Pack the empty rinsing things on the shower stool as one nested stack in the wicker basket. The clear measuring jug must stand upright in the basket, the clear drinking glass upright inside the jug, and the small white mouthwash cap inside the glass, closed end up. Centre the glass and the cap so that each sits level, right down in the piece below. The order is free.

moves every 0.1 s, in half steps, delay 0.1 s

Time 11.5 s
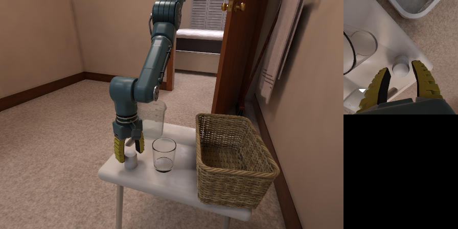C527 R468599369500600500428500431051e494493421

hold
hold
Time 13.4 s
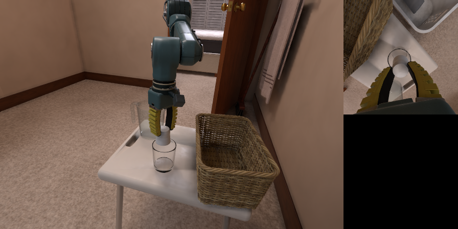C527 R495572368500600500428500431037e504491439

hold
R504508502
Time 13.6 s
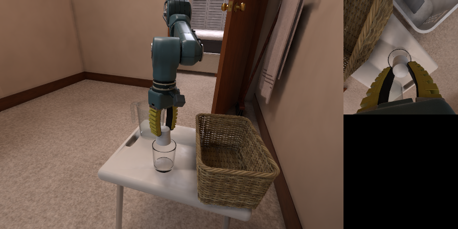C527 R495572368500600500428500431037e504491439

R504520505
R504538505
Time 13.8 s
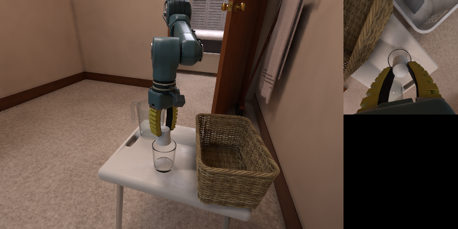C527 R496573368500600500428500431037e505491439

R502550501
R501548498
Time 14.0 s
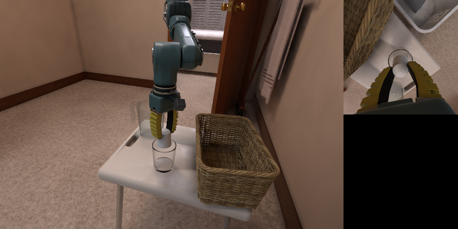C527 R496578369500600500428500431037e505492437

R500540500
R500528500
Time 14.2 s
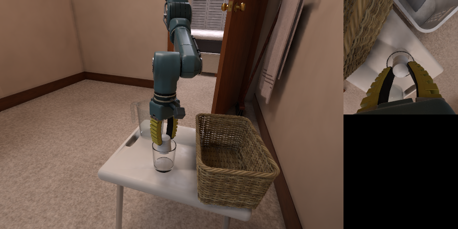C527 R496583369500600500428500431037e505493435

R499518502
hold
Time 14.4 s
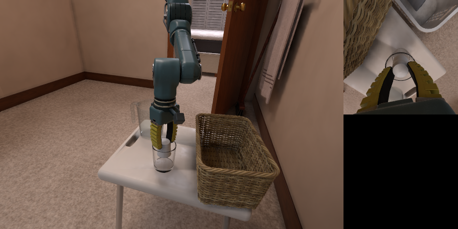C527 R496585369500600500428500431037e505494435

hold
hold
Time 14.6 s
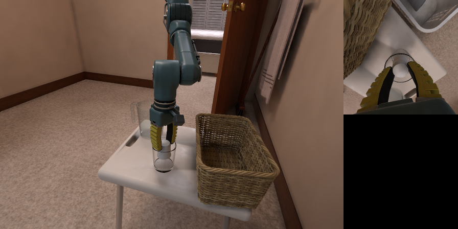C527 R496586369500600500428500431037e505494435

hold
R500502500500500500509
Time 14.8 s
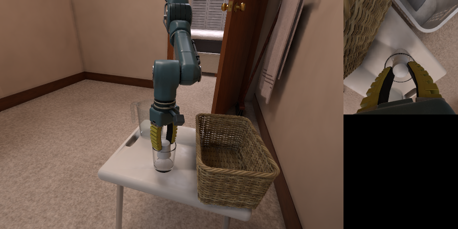C527 R496586369500600500428500431037e505494435

hold
hold
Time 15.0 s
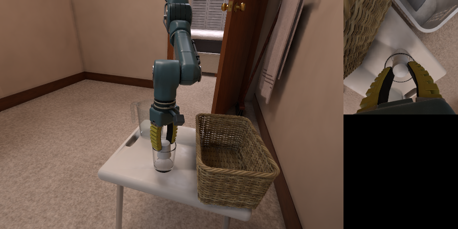C527 R496586369500600500428500431042e505494435

hold
R500498500
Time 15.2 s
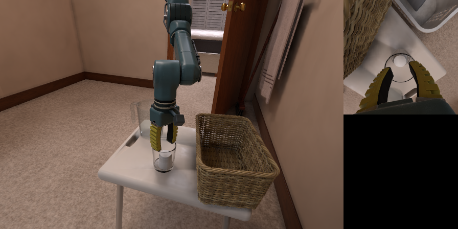C527 R496586369500600500428500431044e505494435

R500490500
R500488500
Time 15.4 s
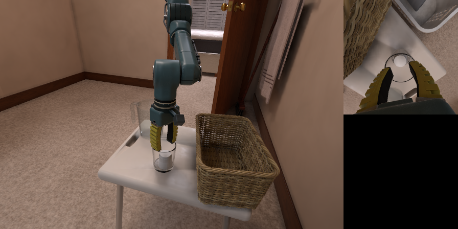C527 R496585369500600500428500431045e505494435

hold
hold
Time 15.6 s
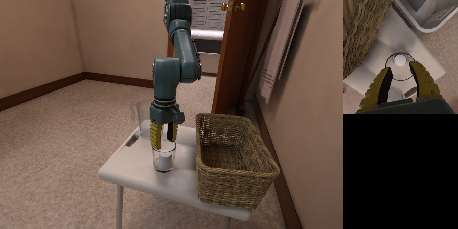C527 R496584369500600500428500431045e505493436

hold
hold
R494500490
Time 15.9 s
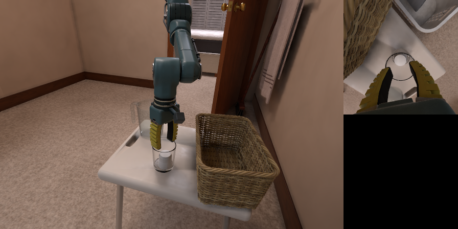C527 R496584369500600500428500431045e505493436

R487500477
R482504466
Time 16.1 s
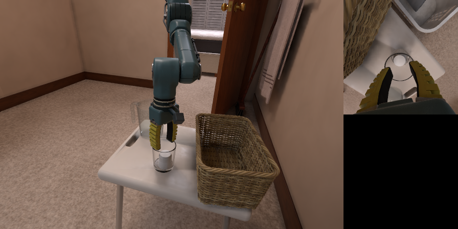C527 R495584367500600500428500430045e505493433

R483512468
R488530480
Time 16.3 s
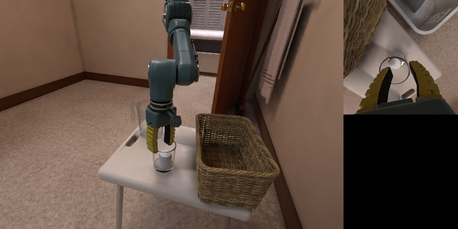C527 R493585363500600500428500431045e504492428

R495544493
R500540500
